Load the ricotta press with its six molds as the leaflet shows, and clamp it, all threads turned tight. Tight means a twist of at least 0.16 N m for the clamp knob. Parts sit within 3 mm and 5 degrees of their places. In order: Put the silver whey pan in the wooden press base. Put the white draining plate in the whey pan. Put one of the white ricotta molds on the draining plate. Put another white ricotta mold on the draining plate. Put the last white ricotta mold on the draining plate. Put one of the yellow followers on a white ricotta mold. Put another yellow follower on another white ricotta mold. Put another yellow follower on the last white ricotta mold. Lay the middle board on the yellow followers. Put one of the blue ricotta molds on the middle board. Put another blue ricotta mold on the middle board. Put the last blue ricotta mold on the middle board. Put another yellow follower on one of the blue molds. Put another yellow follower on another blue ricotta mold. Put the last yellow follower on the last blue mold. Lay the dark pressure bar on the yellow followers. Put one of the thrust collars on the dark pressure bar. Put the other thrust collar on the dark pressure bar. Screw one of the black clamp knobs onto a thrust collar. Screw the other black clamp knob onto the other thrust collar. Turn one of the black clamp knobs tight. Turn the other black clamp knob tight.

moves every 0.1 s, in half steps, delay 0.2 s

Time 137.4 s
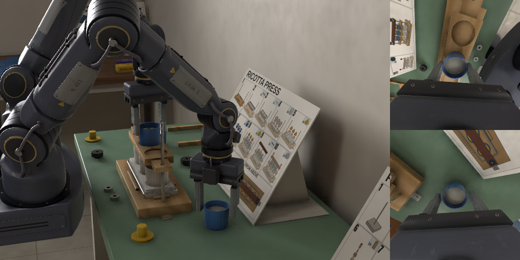C519 R510652554500600500592500461071e461541522 L469621604500600500411500455057e424530659

hold
hold
R498498500
hold
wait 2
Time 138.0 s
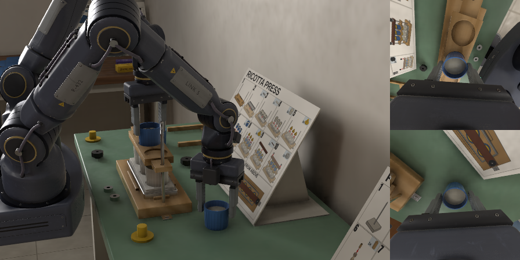C519 R510652554500600500592500461058e462541522 L469621604500600500411500455057e424530659

hold
L498500500500500500517
hold
hold
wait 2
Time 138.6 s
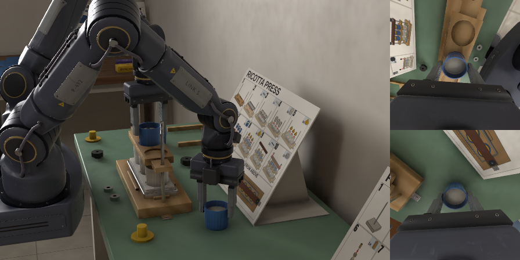C519 R510652554500600500592500461057e462541522 L469622604500600500411500455068e424530659

hold
R498488500 L498490500
R499470502 L498474500
R498446509 L495466505
R497420519 L492468510
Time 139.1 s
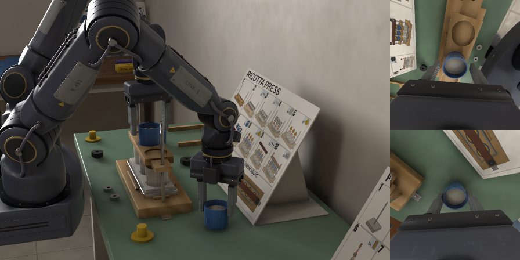C519 R511651554500600500592500461057e461540522 L469620604500600500411500455074e424530659

R492408535 L486478526
R485406555 L477488547
R475416571 L469496572500498500500
R465424579 L466500591500496500500
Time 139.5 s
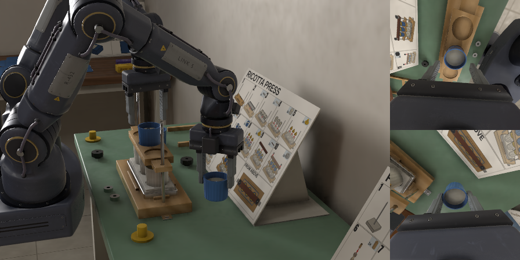C519 R510634559500600500592500461057e454535523 L467615608500600500411500455074e419528662

R452436578 L469504603500494500497
R440442581 L475508610500492500500
R430456572 L480510608500492500500
R422472559 L488514606500492500500
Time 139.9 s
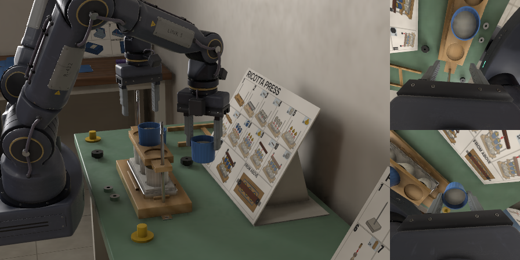C519 R501618576500600500592500461057e448530527 L461615628500600500412500452074e406525671

R419488539 L494516607502492500500
R415504522 L501518609502492500500
R427516506 L507520606500494500500
R446518497 L515526606500494500500
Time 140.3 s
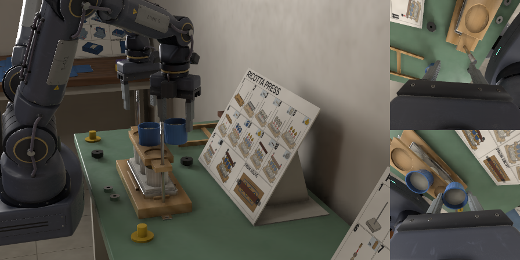C519 R485614588500600500592500461057e442526529 L459619652500600499415500447071e394525677

R467514494 L522534600502492500500
R486506495 L524544595502492501500
R495500497 L525552580502494500500
L521560559502496500500e541528533
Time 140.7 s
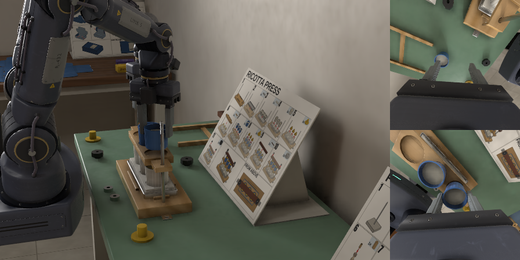C519 R474617587500600500592500461057e436525528 L463625674500600499418499442071e395526681

L516560537
L509550518
L503530505
L498512500
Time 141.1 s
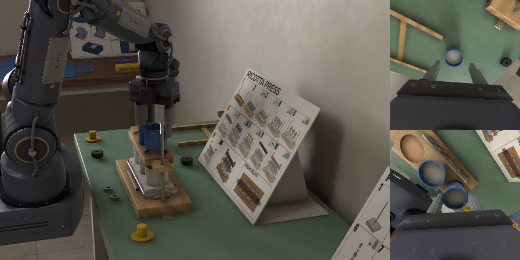C519 R474617587500600500592500461057e436525528 L467638686499600500420499440071e404532687

hold
hold
hold
hold
hold
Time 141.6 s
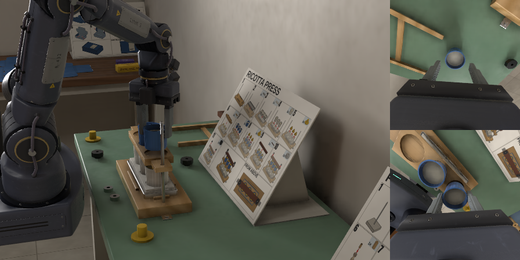C519 R474617587500600500592500461057e436525528 L468641686500600500420500440071e406534688

R500500498 L499498496
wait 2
R498498499
hold
R498500499 L498502499
R498508499 L498510499
R498516499 L498522499
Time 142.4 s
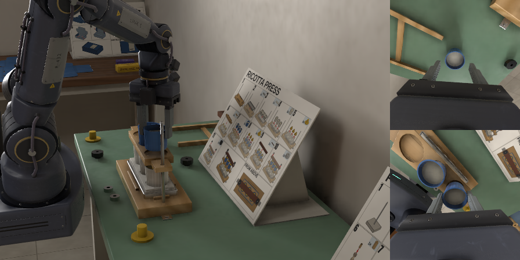C519 R475617587500600500592500461057e436525528 L468641686500600500420500440071e406534688

R498520499 L498536500
R498518499 L498542500
L498536499
L500526498
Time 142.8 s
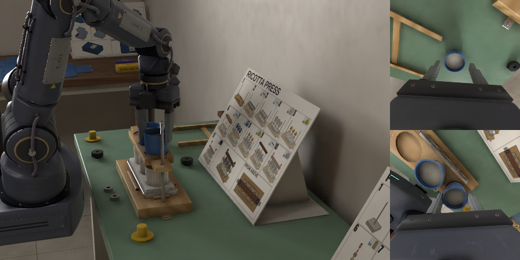C519 R474620587500600500592500461057e438525528 L467646686500600500420500440071e409535689

L498514500
hold
L498498499
L500498498500500500480
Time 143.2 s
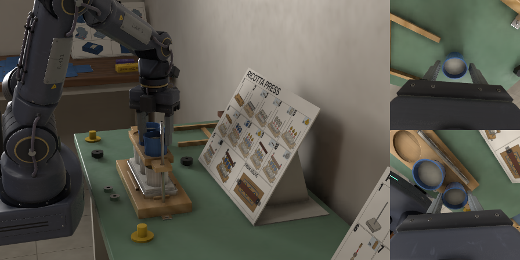C519 R474622587500600500592500461057e438525528 L468652686500600500420500440071e413538690

hold
hold
hold
hold
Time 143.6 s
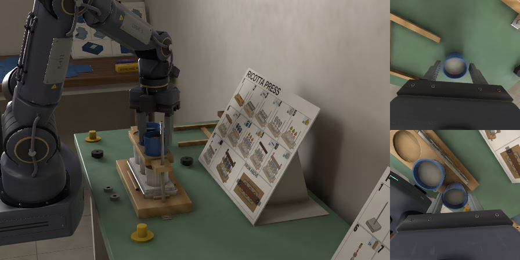C519 R474622587500600500592500461057e438525528 L468652686500600500420500440068e413538690

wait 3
R500500500502500500517
hold
R498500499
hold
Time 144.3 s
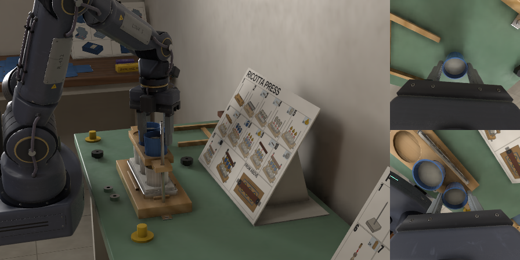C519 R475622587500600501592500461059e438525528 L468652686500600500420500440057e413538690

hold
hold
R498490499 L498490499
R498476499498500500500 L498476499
R493464498 L502454493
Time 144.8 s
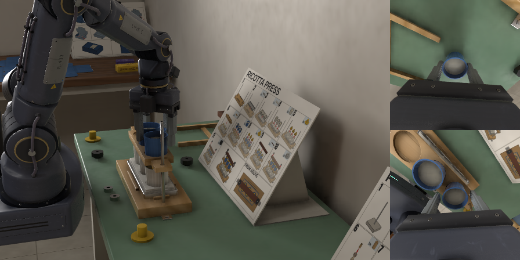C519 R474622587500600501592500461074e438525528 L468652686500600500420500440057e413538690

R486462495 L509434485
R472458489 L513424470
R456450480500502500500 L521420451
R451452469500504500500 L524424434
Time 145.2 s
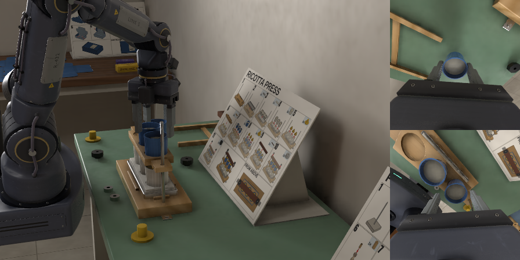C519 R473616586500600500592500461074e434524527 L468643685500600500420500440057e408534688

R457466462500504500500 L524434424
R467486451500506500461 L522444418
R473508437500506500500 L521450412
R482530424500506500500 L515456405
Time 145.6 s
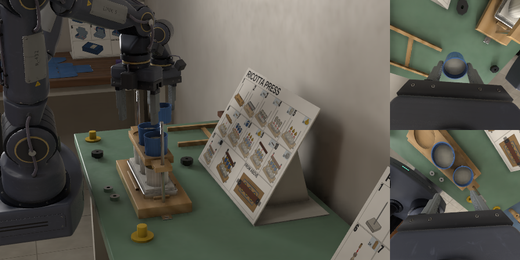C519 R464606581500600500591500459074e419523522 L473628672500600500420500440057e406530683

R495548415498508500500 L510460402
R502558413498510500500 L502464404
R509564413500510500500 L495468400
R514568418500508500500 L485476403
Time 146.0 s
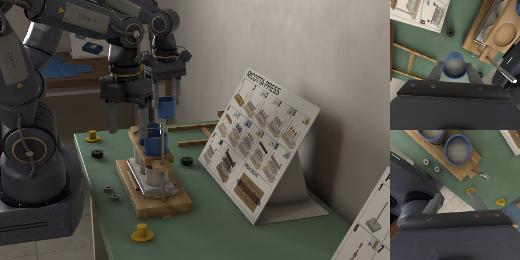C519 R461612565500600500589500454063e405523519 L477618652500600500420500440057e410529677

R521572422498508499500 L475486409
R527572435498508499500 L463500427
R528574447 L452510440
R524566465500504498500 L452516457
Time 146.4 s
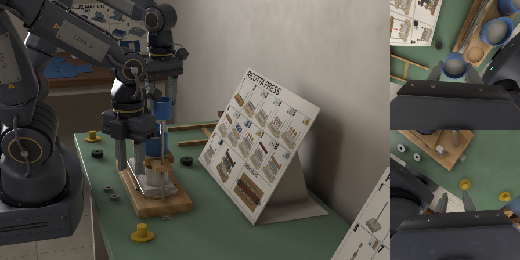C519 R464627548500600500585501448035e406523521 L474613632500600500420500440057e412528670

R515550486 L459516476
R508530498 L473512490
R502512500 L485504498
hold
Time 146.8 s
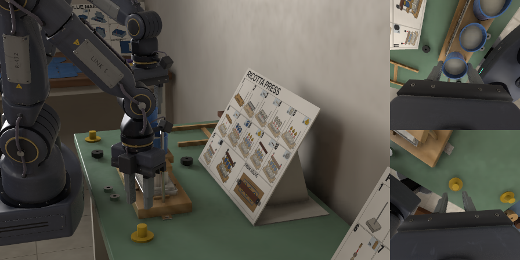C519 R469641539500600501584500445035e421523522 L465616621500600500420500440057e411526668

L498498500
hold
hold
hold
R499498502 L499500502
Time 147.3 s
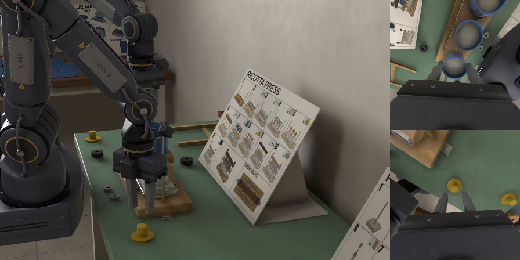C519 R470643539500600500584500445035e423523522 L464617621499600500420500440057e410526668

hold
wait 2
R498512500 L498508500
R498528500 L498518500
R498542500 L500522500
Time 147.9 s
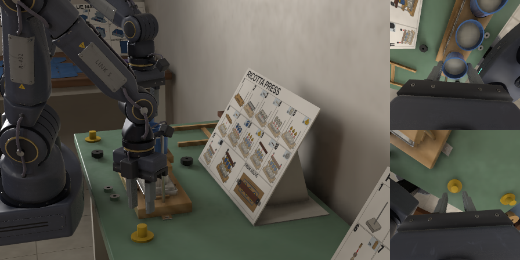C519 R470643540500600500584500445035e423523522 L464617621499600500420500440057e410526668

R498548500 L498516500
R498542500 L498508500
R498530500e538514494
R498514500
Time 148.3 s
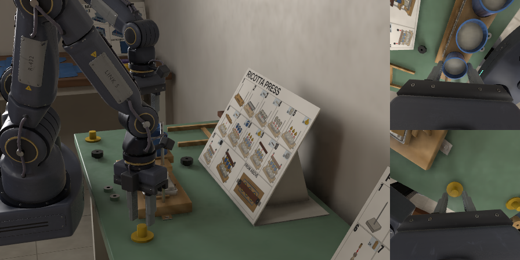C519 R470651540500600500584500445035e433526522 L464621621499600500420500440057e412527667

R498504500
hold
R498498500500500500475
hold
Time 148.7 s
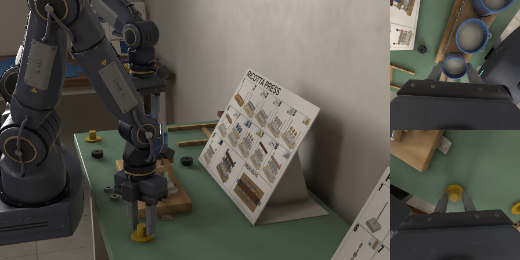C519 R470656540500600500584500445035e438528521 L464622621500600500420500440057e412527667

hold
hold
hold
hold
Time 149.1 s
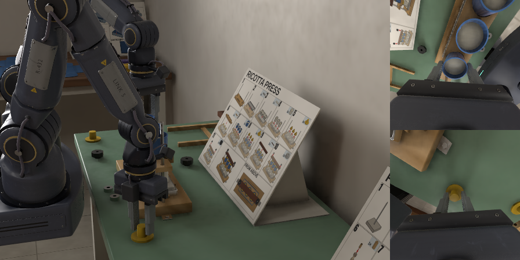C519 R470656540500600500584500445023e438528521 L464622621500600500420500440057e412527667

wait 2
L496500501500500498517
hold
L498500500500500500500
hold
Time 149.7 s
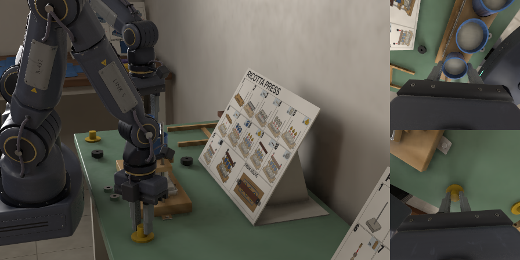C519 R470656540500600500584500445020e438528521 L464622621500600500420500440057e412527667

hold
hold
R498490500 L498490500
R499474502 L498472500
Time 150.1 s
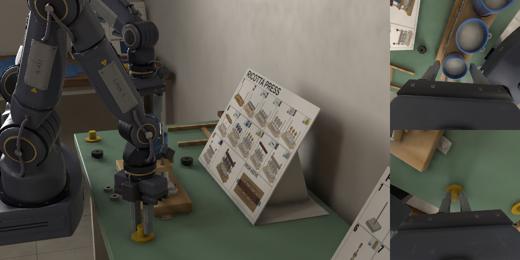C519 R470656540500600500584500445020e438528521 L464622621500600500420500440074e412527667

R494452508 L497462505
R487428516 L497462511
R479416530 L493470531
R473414548 L487482555500498500500
